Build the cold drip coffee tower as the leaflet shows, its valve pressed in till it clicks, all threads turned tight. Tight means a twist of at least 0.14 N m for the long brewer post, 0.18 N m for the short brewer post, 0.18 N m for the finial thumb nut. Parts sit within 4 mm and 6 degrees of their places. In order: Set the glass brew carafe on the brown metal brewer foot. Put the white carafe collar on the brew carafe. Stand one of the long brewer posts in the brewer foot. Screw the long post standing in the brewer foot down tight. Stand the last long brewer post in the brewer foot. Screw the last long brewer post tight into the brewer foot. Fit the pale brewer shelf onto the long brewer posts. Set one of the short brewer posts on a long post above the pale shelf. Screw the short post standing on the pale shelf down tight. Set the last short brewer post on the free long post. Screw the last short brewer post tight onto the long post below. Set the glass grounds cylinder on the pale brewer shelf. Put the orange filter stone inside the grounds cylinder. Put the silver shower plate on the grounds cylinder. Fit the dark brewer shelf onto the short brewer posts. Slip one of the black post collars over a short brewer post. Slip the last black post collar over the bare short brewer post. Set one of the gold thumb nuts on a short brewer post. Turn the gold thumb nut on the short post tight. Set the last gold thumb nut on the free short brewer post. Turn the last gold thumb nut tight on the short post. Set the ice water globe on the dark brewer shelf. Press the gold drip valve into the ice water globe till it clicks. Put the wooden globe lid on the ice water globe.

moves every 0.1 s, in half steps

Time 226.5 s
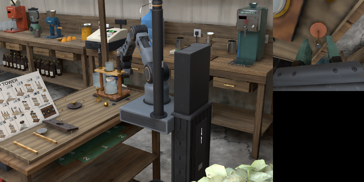C520 R477690808500600500495500600035e500589745

hold
hold
hold
hold
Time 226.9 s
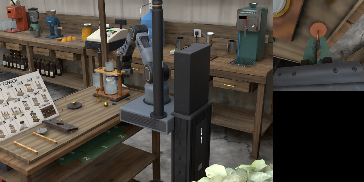C520 R476690808500600500495500600011e500589744

hold
hold
R500494500
R500482500
R502456496
